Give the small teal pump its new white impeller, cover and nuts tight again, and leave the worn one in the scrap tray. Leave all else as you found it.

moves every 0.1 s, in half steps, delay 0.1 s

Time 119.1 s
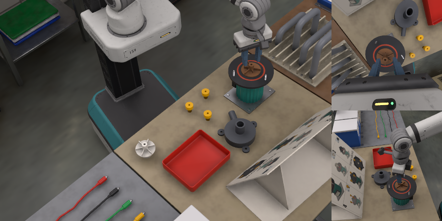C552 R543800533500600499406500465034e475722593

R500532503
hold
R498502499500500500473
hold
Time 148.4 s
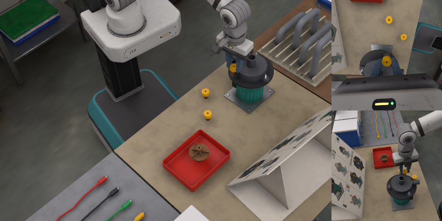C552 R529803530500600500429500571026e467717594

R500500500500624500500
R500500500500624500500
R500500500500624500500
R500500500500614500510
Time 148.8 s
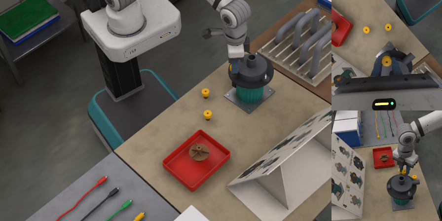C552 R529803530500600500510500599026e467717594

R500500500500560500509
R499500502500494500500
R499500502500432500500
R500500500500396500500
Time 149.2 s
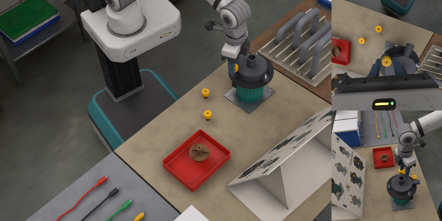C552 R529803530500600500542500591035e467717594

R500500500500378500500
R500498500500374500500
R498498499500374500500
R500498500500376500500
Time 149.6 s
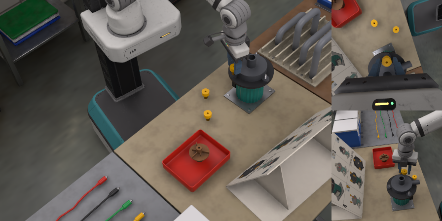C552 R529803530500600500463500593035e467717594

R500500500500376500500
R500500500500374500500
R500500500500374500500
R500500500502374501500
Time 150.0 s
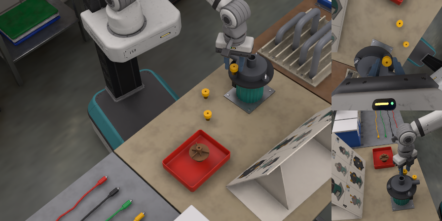C552 R529803530500600500402500518035e467717594

R499500502502374501500
R500500500500376500500
R500498500500376500500
R500498500500374500500
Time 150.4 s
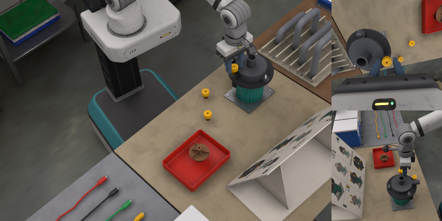C552 R529803530500600500424500435035e467717593

R500500500500374500500
R499500502500374500500
R499500502500376500500
R500500500500376500500
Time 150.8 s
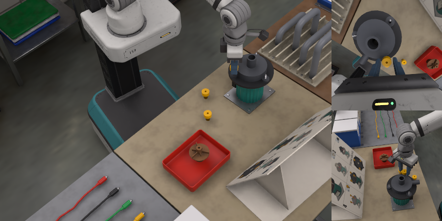C552 R529803530500600500504500400035e467717594

R500500500500374500500
R500498500500374500500
R500498500500374500500
R500500500500384500500
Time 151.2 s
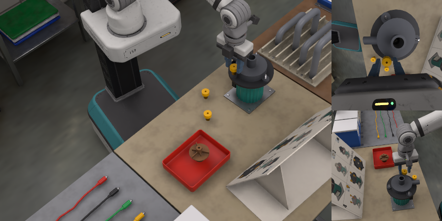C552 R529803530500600500581500441035e467717594

R500500500500424500500
hold
hold
hold
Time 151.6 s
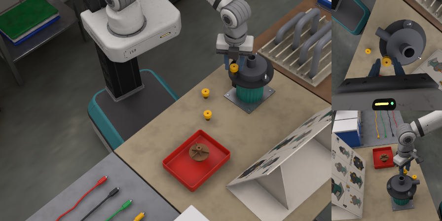C552 R529803530500600500598500482035e467717594

R500500500500516500481
R500500500500536500500
R500500500500572500500
R500500500500604500500
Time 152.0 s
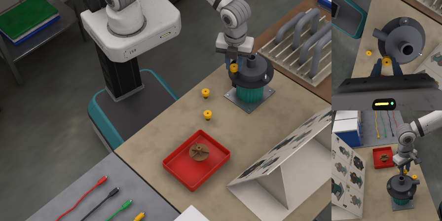C552 R529803530500600500596500470027e467717594

R500500500500622500500
R500500500498626499500
R500500500498626499500
R500500500500626500500
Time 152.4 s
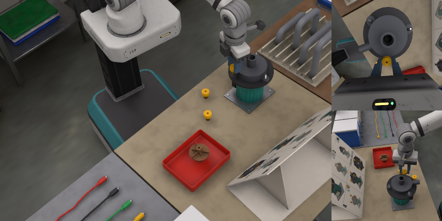C552 R528803530500600500534500406026e467717594

R500500500500626500500
R500500500500626500500
R500500500500624500500
R500500500499624502500
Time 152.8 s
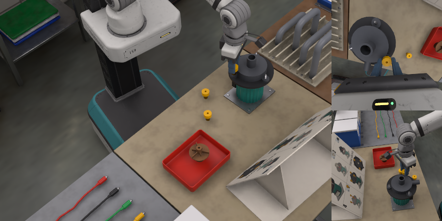C552 R529803530500600501448501415026e467717593

R500500500499626502500
R500500500500626500500
R500500500500626500500
R500500500499626502500
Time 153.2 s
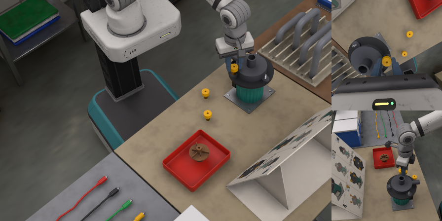C552 R529803530500600501401500487026e467717593

R500500500499626502500
R500500500500624500500
R500500500500624500500
R500500500500626500500
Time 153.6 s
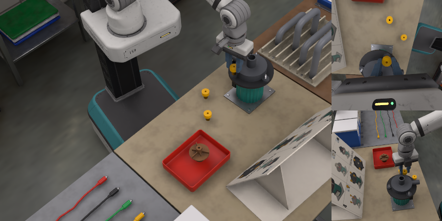C552 R529803530500600500428500569026e467717594

R500500500500626500500
R500500500500626500500
R500500500500626500500
R500500500500614500510
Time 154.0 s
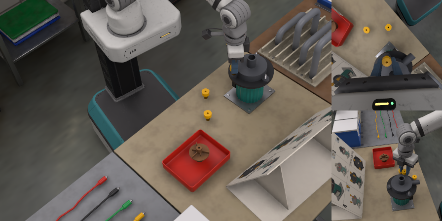C552 R529803530500600500510500600026e467717594

R500500500500560500508
R500500500500496500500
R500500500500434500500
R500500500500394500500
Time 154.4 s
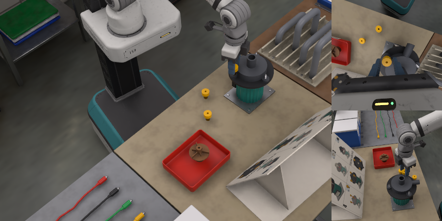C552 R529803530500600500537500593034e467717594

R500500500500378500500
R500500500500376500500
R500498500500374500500
R499498502500374500500
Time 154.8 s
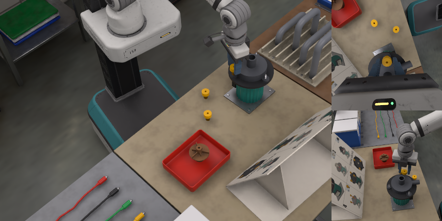C552 R529803530500600500463500593034e467717594

R499498502500374500500
R500500500500374500500
R500500500500376500500
R500500500500376500500
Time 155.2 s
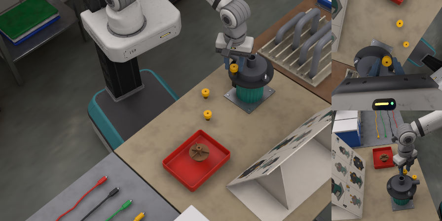C552 R529803530500600500402500518034e467717594

R500500500500374500500
R500500500499374502500
R500500500499374502500
R499498502502376501500
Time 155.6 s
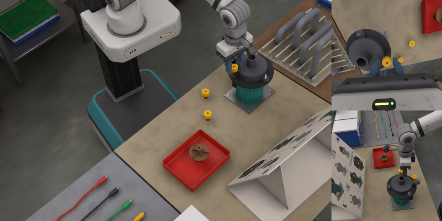C552 R529803530500600500425500434034e467717594

R499498502502376501500
R500500500500374500500
R500500500500374500500
R500500500500374500500
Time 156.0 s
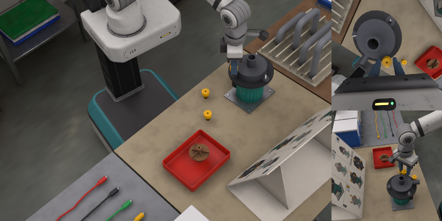C552 R529803530500600500504500400034e467717594

R500500500500376500500
R500500500500376500500
R500498500500374500500
R500500500500384500481
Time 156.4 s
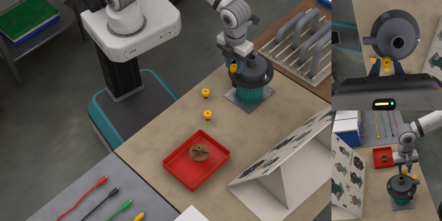C552 R529803530500600500580500441034e467717594

R500500500500440500500
R500500500500506500500
R500500500500566500500
R500500500500604500500
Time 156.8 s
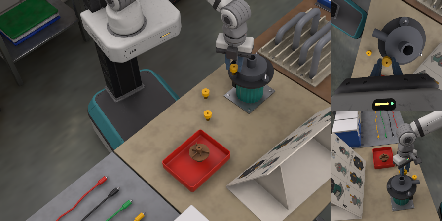C552 R529803530500600500594500465026e467717594

R500500500498622499500
R500498500498626499500
R500498500500626500500
R500498500500626500500
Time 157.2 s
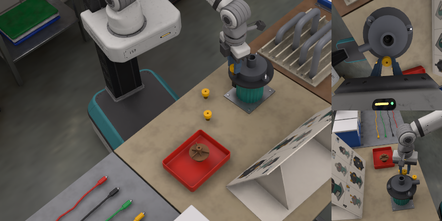C552 R529803530500600500535500406026e467717594

R500500500500626500500
R500500500500626500500
R500500500500626500500
R500500500500626500500
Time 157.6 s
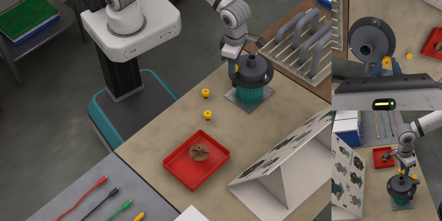C552 R529803530500600501448500415026e467717593

R500500500500626500500
R500498500499624502500
R500498500499624502500
R500500500500626500500
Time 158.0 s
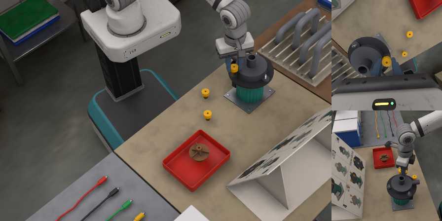C552 R529803530500600500401500487026e467717593

R500500500500626500500
R500500500500626500500
R500500500500626500500
R500500500500626500500
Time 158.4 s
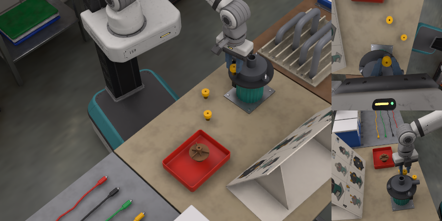C552 R529803530500600500428500570026e467717593

R500500500500624500500
R500500500500624500500
R500500500500626500500
R500500500500618500500
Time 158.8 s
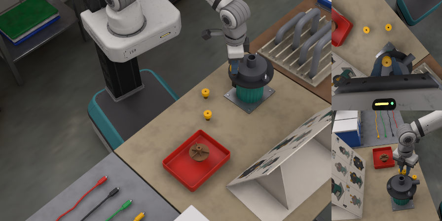C552 R528803530500600500509500600026e467717594

R500498500500576500500
R500498500500530500500
hold
hold
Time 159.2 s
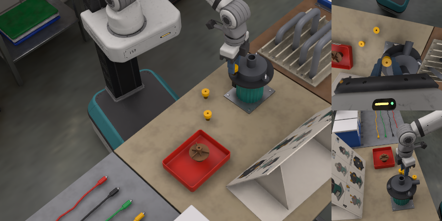C552 R528803530500600500552500585026e467717594

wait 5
R500496500500484500510
R500496500500464500509
R500496500500428500500
R500498500500396500500
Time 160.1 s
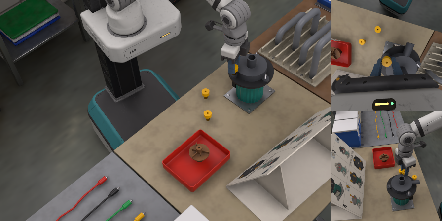C552 R529803530500600500541500591032e467717594

R500502500500378500500
R500502500500374500500
R500500500500374500500
R500498500500374500500
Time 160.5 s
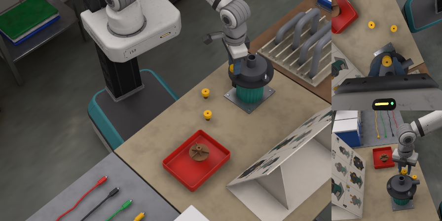C552 R529803530500600500463500593035e467717594

R499500502500374500500
R499500502499376502500
R500500500499376502500
R500500500502374501500
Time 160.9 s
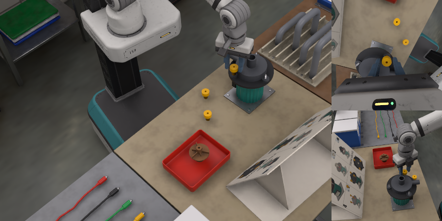C552 R528803530500600500404500529035e467717594

R500500500502374501500
R500498500500374500500
R500498500500376500500
R500500500500376500500
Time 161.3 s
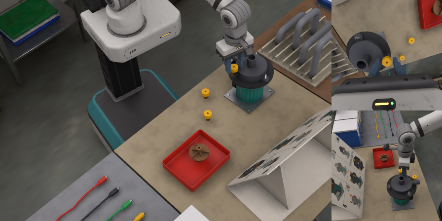C552 R529803530500600500418500443035e467717594

R500500500500374500500
R500500500500374500500
R499498502500374500500
R500500500500376500500
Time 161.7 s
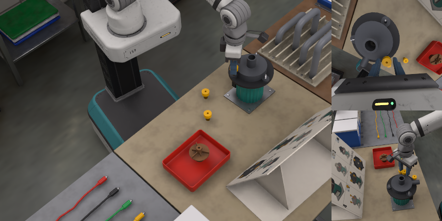C552 R529803530500600500493500400035e467717594

R500500500500376500500
R500500500500374500500
R500500500500374500500
R500498500500374500500
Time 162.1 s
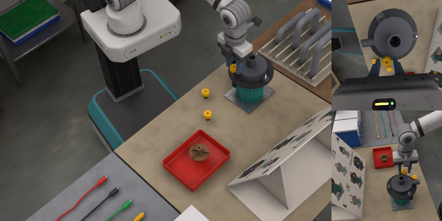C552 R529803530500600500574500432035e467717593

R500498500500376500500
R500500500500386500481
R499500502500440500500
R499500502500504500500
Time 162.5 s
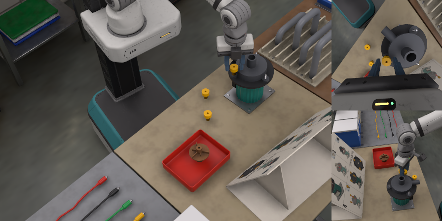C552 R529803530500600500599500512035e467717593

R500500500500566500500
R500500500500606500500
R500500500500624500500
R500500500500626500500
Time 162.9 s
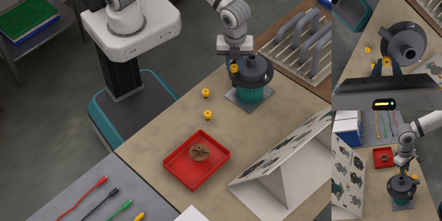C552 R529803530500600500598500479026e467717593

R500500500500624500500
R500500500500624500500
R500500500499626502500
R500500500499626502500
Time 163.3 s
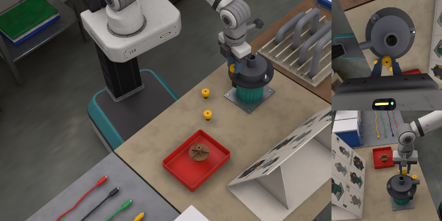C552 R528803530500600501545500411026e467717593

R500500500500626500500
R500500500500626500500
R500500500500626500500
R500500500500624500500
